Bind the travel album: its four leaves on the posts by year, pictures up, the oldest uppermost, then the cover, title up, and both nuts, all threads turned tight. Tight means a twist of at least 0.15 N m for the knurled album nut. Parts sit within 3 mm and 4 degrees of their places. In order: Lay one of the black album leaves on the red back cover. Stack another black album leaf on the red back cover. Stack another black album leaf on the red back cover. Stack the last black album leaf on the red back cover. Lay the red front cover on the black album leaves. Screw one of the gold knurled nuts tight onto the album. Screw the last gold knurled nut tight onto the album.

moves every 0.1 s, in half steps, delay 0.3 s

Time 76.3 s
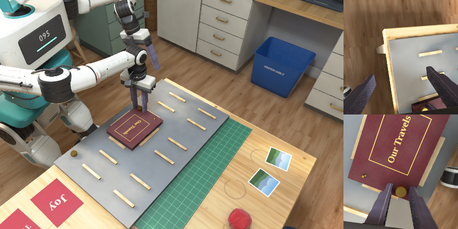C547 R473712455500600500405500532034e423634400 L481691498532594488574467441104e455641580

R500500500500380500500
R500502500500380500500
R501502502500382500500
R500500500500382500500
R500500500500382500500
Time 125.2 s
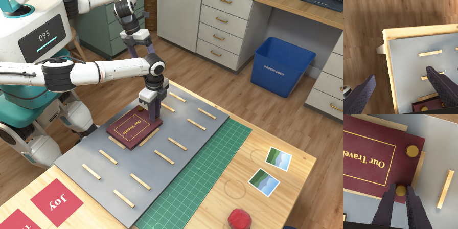C547 R489712442500600500563500577022e424630408 L480691498532594488574467441104e455641580

R500504500500618500500
R500504500500618500500e499486507
R500504500500610500512
R500504500500570500500
hold
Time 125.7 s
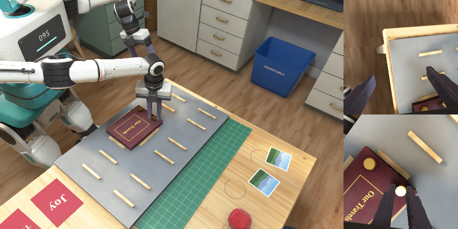C547 R489712442500600500599500489022e424628408 L480691498532594488574467441104e455641580

hold
hold
R500498500500500500500
hold
hold
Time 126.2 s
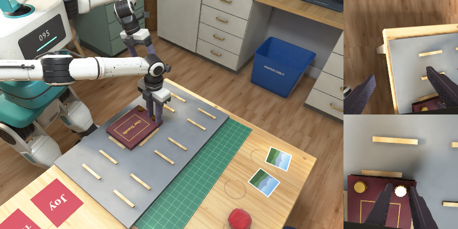C547 R489713442500600500573500431034e424626409 L481691498532594488574467441104e455641580

hold
R500500500500450500500
R500498500500402500500
R502498499500384500500
R502498499500382500500
R500500500500382500500
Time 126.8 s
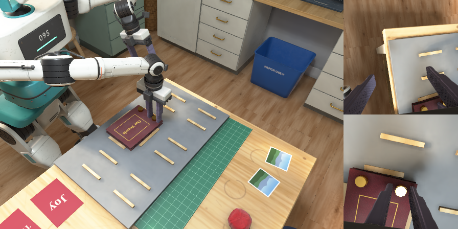C547 R489713442500600500582500443034e424627409 L481691498532594488574467441104e455641580

R500500500499382498500
R500500500499382498500
R501500502500382500500
R501500502500382500500
R502500499500382500500
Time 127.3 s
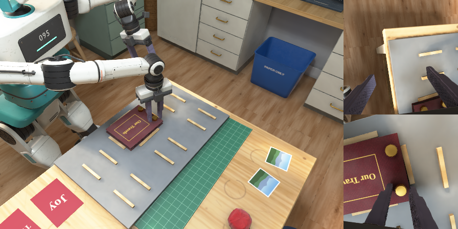C547 R489712442500600500588500547034e424629408 L481691498532594488574467441104e455641580

R500500500500382500500
R501500502500382500500
R499500503500382500500
R500500500500382500500
R500500500500382500500
